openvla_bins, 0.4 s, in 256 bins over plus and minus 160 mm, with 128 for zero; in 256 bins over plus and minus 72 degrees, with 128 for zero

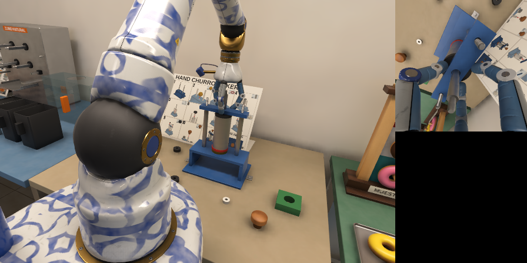R 91 -83 791, -5 90 43, 40 -38 83, 42, tips 0 -34 147, 24 14 146, -22 13 146. Base. Camera 511, 5 -90 -44

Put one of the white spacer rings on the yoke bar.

128 128 128 128 128 128 106 128 126 128 134 132 129 121 132 129 128 128 128
